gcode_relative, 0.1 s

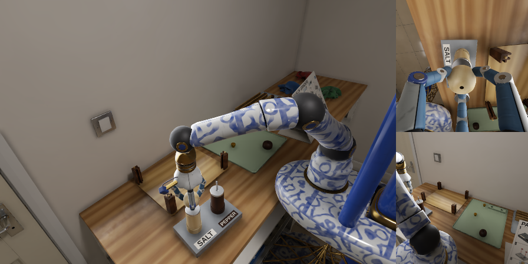R 346 470 196, 0 -1 -100, 81 -59 0, 45, tips 0 -30 146, 25 16 146, -28 16 146. Base. Camera -47 794 812, 59 -58 -56, -72 -69 -6

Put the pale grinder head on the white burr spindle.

G91 G1 X-0.1 Y0.0 Z-1.1 A0.0 B0.0 C0.0 S30.5
